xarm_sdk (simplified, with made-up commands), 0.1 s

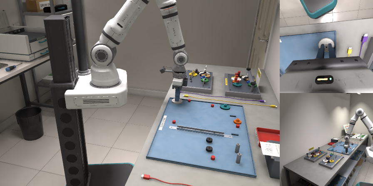R 435 -44 29, -1 0 -100, 33 94 0, 13. Base. Camera 174 -1234 615, 5 91 -42, 100 -5 0
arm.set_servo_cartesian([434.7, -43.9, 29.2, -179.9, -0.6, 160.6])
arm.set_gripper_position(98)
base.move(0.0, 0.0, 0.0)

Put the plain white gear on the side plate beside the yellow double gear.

arm.set_servo_cartesian([434.8, -43.9, 34.5, -179.9, -0.5, 160.6])
arm.set_gripper_position(0)
